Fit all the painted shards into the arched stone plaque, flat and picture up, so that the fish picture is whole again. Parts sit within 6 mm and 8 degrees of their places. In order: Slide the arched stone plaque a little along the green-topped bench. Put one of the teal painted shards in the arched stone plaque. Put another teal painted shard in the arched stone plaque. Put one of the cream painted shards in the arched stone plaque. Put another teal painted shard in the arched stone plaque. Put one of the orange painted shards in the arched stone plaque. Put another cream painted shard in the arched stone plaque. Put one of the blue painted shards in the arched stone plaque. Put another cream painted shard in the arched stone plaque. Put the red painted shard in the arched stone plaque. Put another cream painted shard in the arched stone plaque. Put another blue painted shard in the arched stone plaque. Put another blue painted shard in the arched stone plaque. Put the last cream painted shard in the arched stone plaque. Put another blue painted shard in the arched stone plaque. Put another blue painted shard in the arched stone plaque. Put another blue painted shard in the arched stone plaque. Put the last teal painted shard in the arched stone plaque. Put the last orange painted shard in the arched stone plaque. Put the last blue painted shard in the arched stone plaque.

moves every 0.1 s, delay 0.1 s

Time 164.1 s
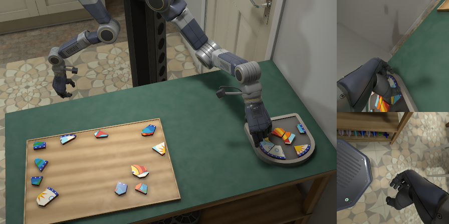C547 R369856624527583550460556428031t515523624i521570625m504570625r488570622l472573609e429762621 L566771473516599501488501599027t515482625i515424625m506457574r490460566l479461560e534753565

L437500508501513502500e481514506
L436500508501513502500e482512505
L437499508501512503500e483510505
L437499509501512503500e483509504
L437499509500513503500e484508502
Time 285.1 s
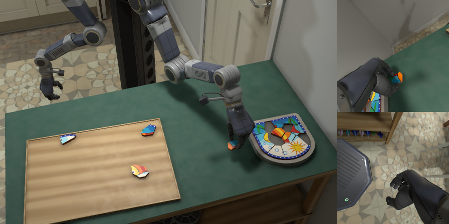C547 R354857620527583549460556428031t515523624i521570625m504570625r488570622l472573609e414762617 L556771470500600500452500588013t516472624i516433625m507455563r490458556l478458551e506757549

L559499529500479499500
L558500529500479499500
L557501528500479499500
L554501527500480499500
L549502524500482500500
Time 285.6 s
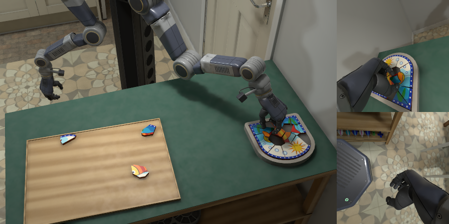C547 R354857620527583549460556428031t515523624i521570625m504570625r488570622l472573609e414762617 L588772486499600500421500562013t516472624i516433625m507455563r490458556l478458551e515751550

L536502518500487500500
L522501512500492499500
L511500506500496499500
L504499502
L500499501500500499500
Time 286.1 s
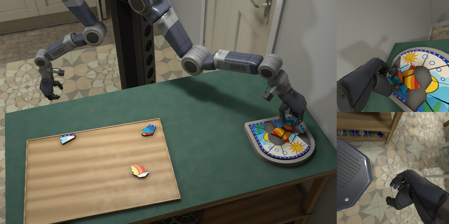C547 R354856620527583549460556428031t515523624i521570625m504570625r488570622l472573609e414762617 L605773494499600500410499543013t516472624i516433625m507455563r490458556l478458551e522745549

hold
hold
hold
hold
hold
L500499502498500501500
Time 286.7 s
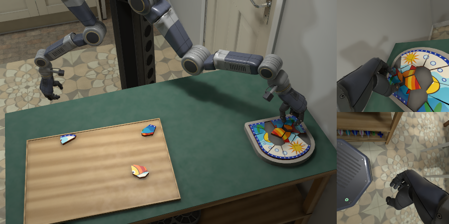C547 R354856620527583549460556428031t515523624i521570625m504570625r488570622l472573609e414762617 L606773494500600500410500543013t516472624i516433625m507455563r490458556l478458551e522746549

L500499503496500502500
L500499504493501503500
L500498505490502504500
L500498505491502504500
L500499504494501503500
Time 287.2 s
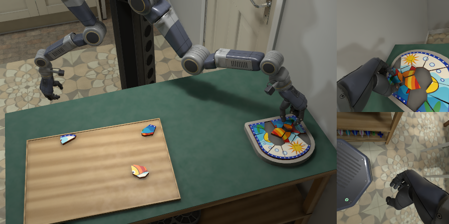C547 R354857620527583549460556428031t515523624i521570625m504570625r488570622l472573609e414762617 L606773495495599488411501545013t516472624i516433625m507455563r490458556l478458551e522746550

L499500503497500502500
L499500502499500501500t500490497r500499500
hold
hold
hold
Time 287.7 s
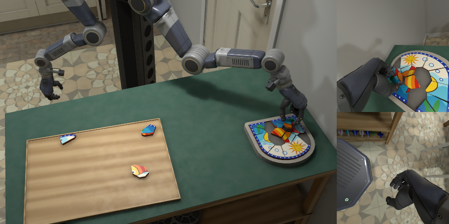C547 R354857620527583549460556428031t515523624i521570625m504570625r488570622l472573609e414762617 L605773495492598485411500546013t516472624i516433625m507455563r490457556l478458551e522747551

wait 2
L500501501
L500503501
L499505501
L499506501
L500505501
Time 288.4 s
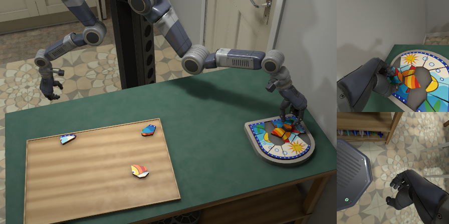C547 R354856620527583549460556428031t515523624i521570625m504570625r488570622l472573609e414762617 L606775495492599485411500546013t516472624i516433625m507455563r490457556l478458551e522747551

L500504501
hold
L499501501t500493498i500507498
Lt500498500i500503500
Lt500501500i500499500
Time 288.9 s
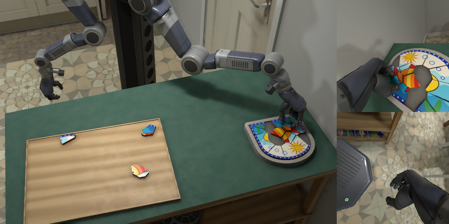C547 R354856620527583549460556428031t515523624i521570625m504570625r488570622l472573609e414762617 L606777495492598485411500546013t516472624i515433625m507455563r490457556l478458551e521748552

Lt500502500i501498500
Lt500503500i500497500
Li500497500
Lt500503500m500501504r500502503l500501503
Lm500502507r500503504
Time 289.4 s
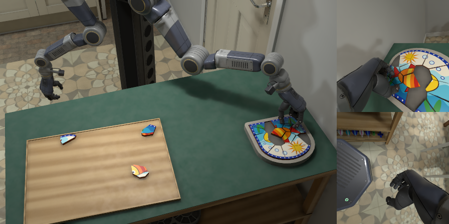C547 R354856620527583549460556428031t515523624i521570625m504570625r488570622l472573609e414762617 L606777495492598485411500546018t515476624i515430625m507455563r490457556l478458551e521748552

Lt500502500m500501509r500502506l501502506
hold
Lm500499504r500500502l500500503
Lr500500502l500500502
Lm500500502r500500502
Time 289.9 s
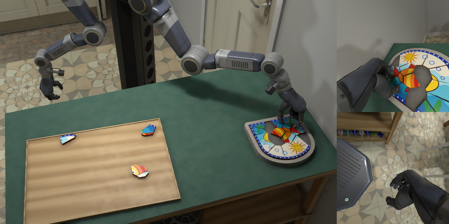C547 R354857620527583549460556428031t515523624i521570625m504570625r488570622l472573609e414762617 L606777495492598485411500546021t515478624i516428625m507456573r490460563l478460557e521748552

L500498501r500500502
L500494501r500500502l501500501
L498489501t500502500i500498500
L492487501500503500500
L484488500500508500500l500500501
L470491499500516500500
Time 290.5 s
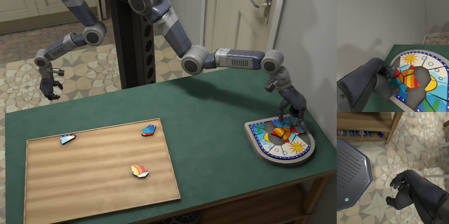C547 R354856620527583549460556428031t515523624i521570625m504570625r488570622l472573609e414762617 L604774495492599485412500547023t515479624i516427625m507457574r490460566l479461559e521748552

L457494498501523500500e489514510
L447497498501528499500
L441498498501531499500
L439499497501533499500
L438500497501534500500
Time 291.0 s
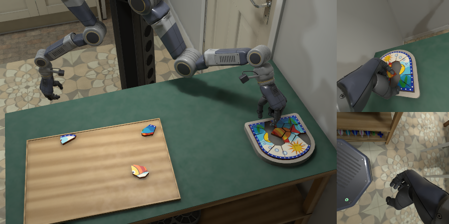C547 R354857620527583549460556428031t515523624i521570625m504570625r488570622l472573609e414762617 L581771494488599491439500580023t515480624i516426625m507457574r490460566l479461560e514755556

L438500497500533500500
L438499497500533499500
L438499497500533499500
L438500497500533500500
L438500497500533500500
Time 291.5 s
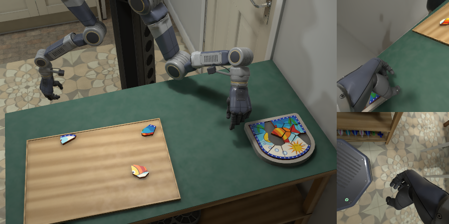C547 R354857620527583549460556428031t515523624i521570625m504570625r488570622l472573609e414762617 L547771492488599499497500600023t515480624i516426625m507457574r490460566l479461560e505761559

L437500497500533499500
L437499497500533499500e493503500
L437499498500533499500
L438499498499533500500
L438500498499533500500
